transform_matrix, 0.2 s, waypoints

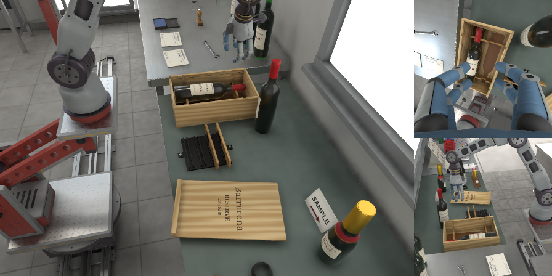R 830 -36 306, 0 29 -96, 26 -92 -28, 44, tips 19 -30 147, 18 30 146, -18 30 146, -18 -30 147. Base. Camera 537 -917 835, 14 67 -73, 98 -20 1
matrix: 0.966 0.260 -0.003 0.830 0.250 -0.925 0.287 -0.036 0.072 -0.278 -0.958 0.306; gripper: 0.044; thumb: 0.019 -0.030 0.147; index: 0.018 0.030 0.146; middle: -0.018 0.030 0.146; ring: -0.018 -0.030 0.147
base: 0.000 0.000 0.000

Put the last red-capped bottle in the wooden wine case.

matrix: 0.895 0.446 0.001 0.907 0.444 -0.891 0.097 -0.104 0.044 -0.086 -0.995 0.366; index: 0.018 0.030 0.147
base: 0.000 0.001 0.000
